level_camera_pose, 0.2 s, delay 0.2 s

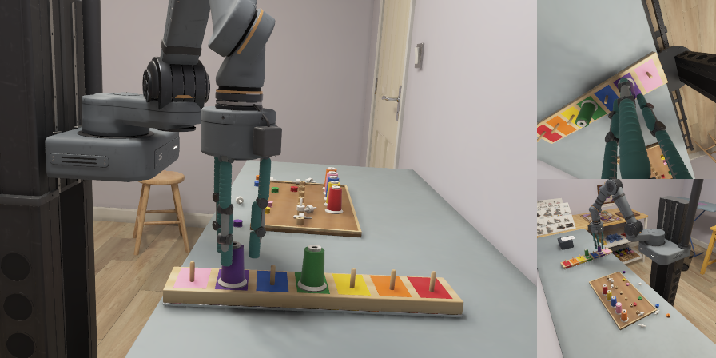R -37 256 680, 0 100 -1, -98 0 -21, 42. Base. Camera 335, 1 22 98, 100 -5 0
R491564420500600499402500479042 B500500500

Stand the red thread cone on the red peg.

R497553434500600499404500471046
